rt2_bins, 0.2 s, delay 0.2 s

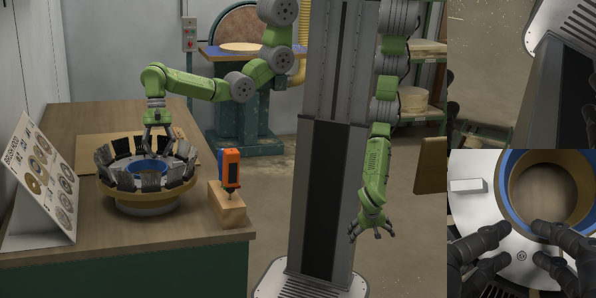R 478 -438 976, 27 20 -94, 59 -81 0, 17, tips 18 -17 147, 18 17 147, -18 19 147, -18 -19 147. L 88 215 643, -53 0 -85, 36 -90 -23, 126, tips 18 74 147, 18 -74 147, -18 -74 147, -18 74 147. Base. Camera 1703 363 1577, -84 -39 -37, -43 90 2

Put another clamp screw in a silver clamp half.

0 118 123 150 126 128 135 220 128 128 128 128 128 128 128 128 128 128 128 128 128 128 128 128 128 128 0 128 128 128 128 128 128 128 128 128 128 128 128 128 128 128
